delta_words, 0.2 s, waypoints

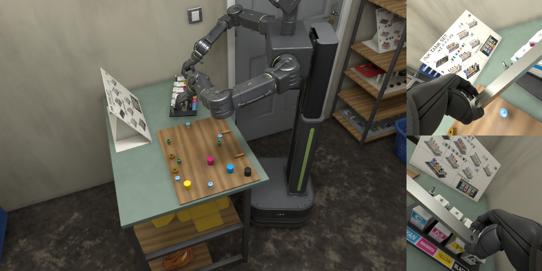R -152 977 1530, 1 100 0, -100 1 6, 19, tips 13 24 104, 21 55 105, 6 55 105, -8 36 47, -18 35 43. L -169 976 1238, 1 100 0, 100 -1 -5, 19, tips 12 -23 104, 19 -54 105, 5 -54 105, -8 -35 47, -18 -35 43. Base. Camera 1127, -5 69 72, 100 7 0

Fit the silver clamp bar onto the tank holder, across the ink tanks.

R left 45 up 2 away 58 ccw 1 tipleft 1 close 15t502523491i498487496m500490496r500500500l501499501 L left 39 up 2 away 58 ccw 1 close 15t502478492i499511496m500510495r500501501l500500500 B500500500
